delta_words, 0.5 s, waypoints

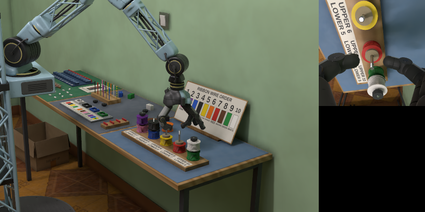R 82 708 1887, 1 100 0, 92 -1 39, 41, tips 0 -34 158, 30 106 171, 0 30 160, -30 109 169. Base. Camera 821, 0 31 95, 100 -1 0

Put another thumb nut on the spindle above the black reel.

R left 20 up 43 away 30 ccw 23 tipleft 1 close 1t500500500i500517487m500501500r500515489 B500500500
